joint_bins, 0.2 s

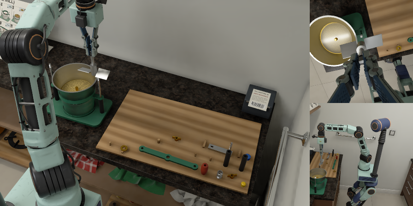R joints -48 23 -45 76 15 88 2, 506 134 1176, 0 -1 -100, 3 -100 1, 9. Torso joints 338. Base. Camera -432 -477 2013, 66 25 -71, 38 -92 2

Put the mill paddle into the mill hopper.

123 139 135 117 133 129 143 0 128 128 128 128
